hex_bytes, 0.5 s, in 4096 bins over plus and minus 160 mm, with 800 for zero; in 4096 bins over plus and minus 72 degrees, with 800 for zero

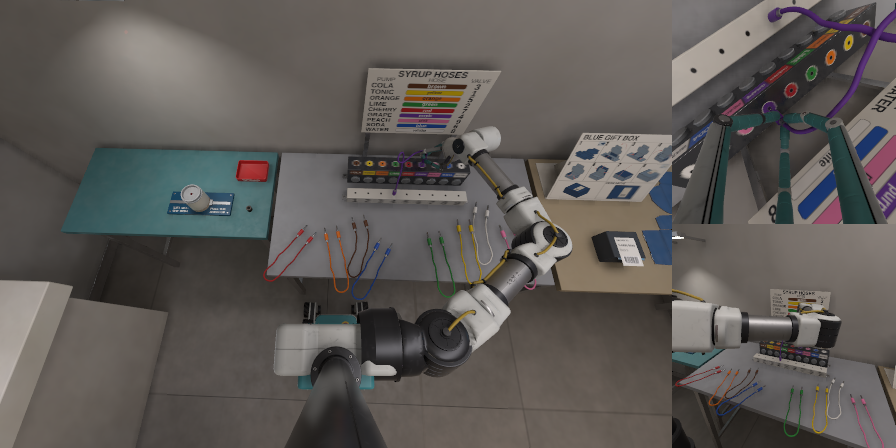R 361 979 687, -34 86 39, -35 -49 80, 7, tips 0 -13 199, 4 3 198, -9 7 199. Base. Head 0 68. Camera 1144, -1 93 37, 100 1 0

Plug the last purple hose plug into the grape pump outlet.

7ED7A4893800800800F528008357E57BD7E37DA8447DA7D7800800800800800
